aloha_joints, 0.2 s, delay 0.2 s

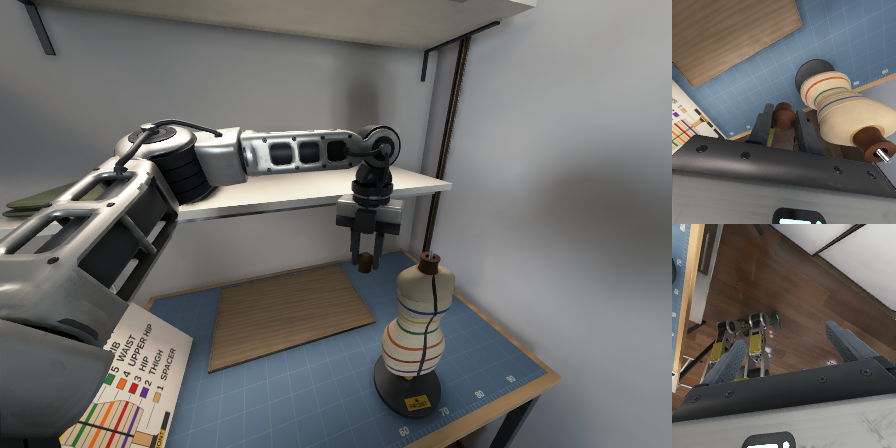R joints 150 85 -124 129 -70 107 -135, 288 -337 1061, 0 0 -100, 0 -100 0, 110. L joints 115 35 -103 88 -70 93 60, 475 167 1066, -1 2 -100, 16 -99 -2, 30. Torso joints 398. Base. Head 28 24. Camera 122 44 1306, 81 43 -41, 47 -88 0
[2.012, 0.605, -1.805, 1.537, -1.216, 1.630, 1.052, 0.27, 2.611, 1.488, -2.171, 2.249, -1.230, 1.860, -2.356, 1.00, 0.398, 0.000, 0.000, 0.000, 0.489, 0.417]

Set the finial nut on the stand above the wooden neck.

[2.133, 0.431, -1.791, 1.423, -1.070, 1.675, 1.542, 0.18, 2.612, 1.488, -2.171, 2.248, -1.229, 1.861, -2.356, 1.00, 0.397, 0.000, 0.000, 0.000, 0.490, 0.419]
